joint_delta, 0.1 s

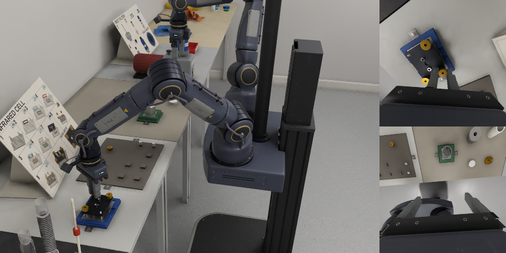R joints -26 -1 -1 105 -18 85 28, 329 -174 314, 0 0 -100, 0 -100 0, 110. L joints 34 37 13 88 -34 52 -127, 477 414 47, 0 0 -100, 83 -55 0, 20. Torso joints 481. Base. Camera -25 1389 900, 17 -85 -50, -98 -20 1

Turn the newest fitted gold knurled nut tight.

L541508562498455519233490 B500500500
